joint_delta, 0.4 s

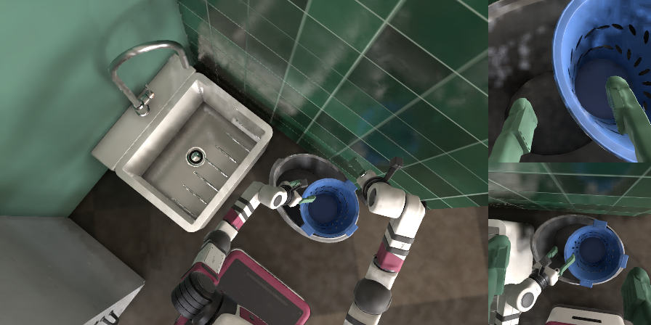R joints 104 5 22 -157 99 -144, 602 38 749, 31 14 -94, -17 -96 -20, 100. L joints 19 9 60 -137 49 -23, 536 116 302, 52 -42 -74, -25 -91 34, 65. Torso joints 321. Camera 297 239 1917, 11 7 -99, 62 -79 1

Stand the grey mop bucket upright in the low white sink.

R500500500500501500500 L594465227612349330471
